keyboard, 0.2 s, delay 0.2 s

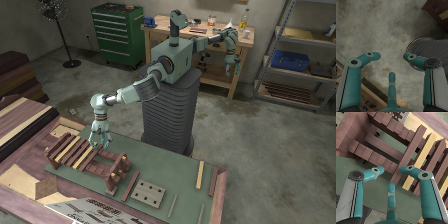R -336 802 615, -7 90 -42, -94 8 33, 43, tips 0 -29 146, 25 14 147, -27 14 146. L 486 696 1214, 19 97 -18, -63 -2 -77, 59, tips 0 37 146, 33 -19 147, -33 -19 147. Base. Camera 969, 2 67 74, 100 -3 0

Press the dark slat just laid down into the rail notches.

R> d2 r3 w5 x2 thumb 0 -1 0 index 1 0 1 middle 0 1 0
